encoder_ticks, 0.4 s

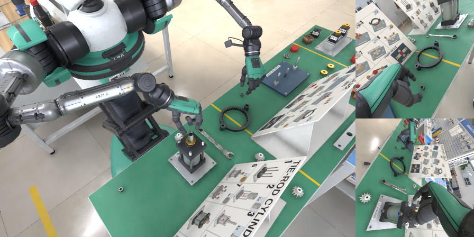R joints 114 35 -105 120 65 -49 21, 461 26 165, 34 -14 -93, 35 94 -1, 16, tips 15 25 124, 15 69 125, 6 43 73, -10 39 64, -21 38 57. L joints 118 103 -126 113 101 -43 -23, 407 388 44, -6 -12 -99, -89 45 0, 21, tips 15 -21 124, 15 -72 125, 6 -43 73, -10 -40 66, -21 -39 59. Torso joints 234. Base. Camera 756 -223 733, -50 34 -80, 65 76 -8
3343,2445,850,3410,2786,1488,2288,16,15,25,124,15,69,125,6,43,73,-10,39,64,-21,38,57,3389,3219,609,3329,3193,1555,1787,21,15,-21,124,15,-72,125,6,-43,73,-10,-40,66,-21,-39,59,234,0,0,2048

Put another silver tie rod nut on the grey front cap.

3399,2513,901,3435,2902,1425,2267,21,15,21,124,15,72,125,6,43,74,-10,40,66,-21,39,59,3387,3216,607,3329,3191,1559,1789,21,15,-22,124,15,-72,125,6,-43,73,-10,-40,66,-21,-39,59,235,0,0,2048
